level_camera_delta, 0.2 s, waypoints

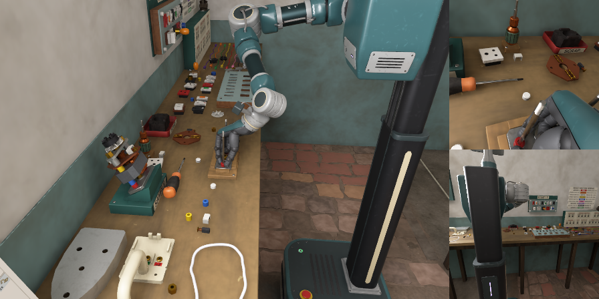R -3 540 844, -19 92 -33, -71 10 69, 3, tips 15 34 124, 16 60 125, 7 44 67, -10 42 60, -22 41 54. Base. Camera 1375, 0 51 86, 100 0 0

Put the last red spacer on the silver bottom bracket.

R500500500500500500497t500503499i500498500m500500501l501500499
